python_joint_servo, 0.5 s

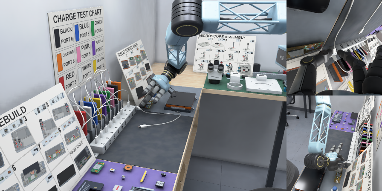R joints -5 86 -54 101 -54 -98 -17, 733 -211 45, 59 55 -60, -23 82 52, 13, tips 0 -17 175, 30 125 157, 0 19 178, -30 124 157. Torso joints 595. Base. Camera 640 1054 574, 7 -93 -36, -100 -8 1
arm.servo_j([-0.094, 1.502, -0.945, 1.763, -0.944, -1.705, -0.288])
arm.gripper.move(0.013)
arm.move_thumb(0.000, -0.017, 0.175)
arm.move_index(0.030, 0.125, 0.157)
arm.move_middle(0.000, 0.019, 0.178)
arm.move_ring(-0.030, 0.124, 0.157)
torso.move(0.595)
base.move(0.000, 0.000, 0.000)

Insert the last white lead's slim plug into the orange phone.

arm.servo_j([-0.105, 1.510, -0.918, 1.755, -0.900, -1.673, -0.298])
arm.gripper.move(0.014)
arm.move_middle(0.000, 0.020, 0.178)
arm.move_ring(-0.030, 0.125, 0.157)
